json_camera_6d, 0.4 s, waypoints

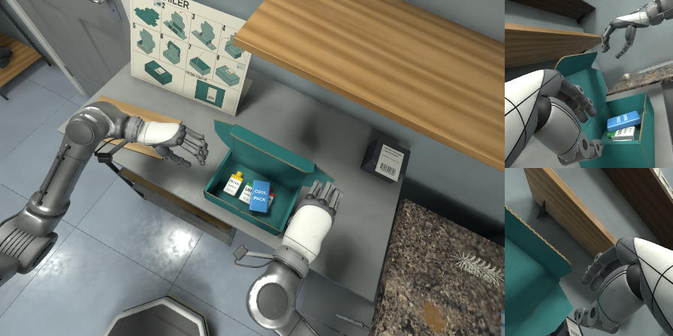R 139 65 527, 41 -28 87, 37 -82 -44, 34, tips 14 25 134, 24 76 135, 6 76 135, -11 77 131. L -156 -18 639, 49 54 68, -87 28 41, 34, tips 14 -25 134, 25 -76 136, 7 -76 135, -11 -77 131. Base. Camera 738, 12 -39 -91
{"right": {"position": [0.139, 0.065, 0.527], "rotation": [-0.832, -0.503, 0.233, 0.372, -0.819, -0.437], "gripper": 0.034, "thumb": [0.014, 0.025, 0.134], "index": [0.024, 0.076, 0.135], "middle": [0.006, 0.076, 0.135], "ring": [-0.011, 0.077, 0.131]}, "left": {"position": [-0.156, -0.018, 0.639], "rotation": [-0.033, 0.795, -0.606, -0.870, 0.275, 0.409], "gripper": 0.034, "thumb": [0.014, -0.025, 0.134], "index": [0.025, -0.076, 0.136], "middle": [0.007, -0.076, 0.135], "ring": [-0.011, -0.077, 0.131]}, "base": [0.000, 0.000, 0.000]}

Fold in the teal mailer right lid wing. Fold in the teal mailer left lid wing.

{"right": {"position": [0.173, 0.063, 0.537], "rotation": [-0.862, -0.503, 0.052, 0.492, -0.858, -0.146], "gripper": 0.035, "thumb": [0.014, 0.025, 0.134], "index": [0.025, 0.076, 0.135], "middle": [0.006, 0.076, 0.135], "ring": [-0.011, 0.077, 0.131]}, "left": {"position": [-0.150, -0.062, 0.618], "rotation": [0.387, 0.600, -0.700, -0.791, 0.607, 0.082], "gripper": 0.034, "thumb": [0.014, -0.025, 0.134], "index": [0.025, -0.076, 0.136], "middle": [0.007, -0.075, 0.135], "ring": [-0.011, -0.077, 0.131]}, "base": [0.000, 0.000, 0.000]}
